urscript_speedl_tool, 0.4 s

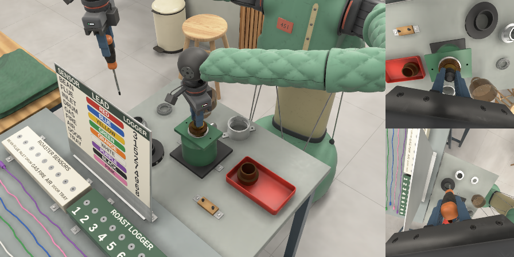R -260 586 867, 0 100 -1, 17 1 99, 29. L -31 820 815, -1 100 0, -42 -1 91, 22. Camera 989, -4 72 69, 100 5 0

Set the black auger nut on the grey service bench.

speedl(in_tool([0.000, -0.001, 0.000, 0.00, 0.00, 0.00]), a=5) # right
rq_move(201) # right
speedl(in_tool([0.000, 0.000, -0.005, 0.01, 0.00, -2.14]), a=5) # left
rq_move(255) # left
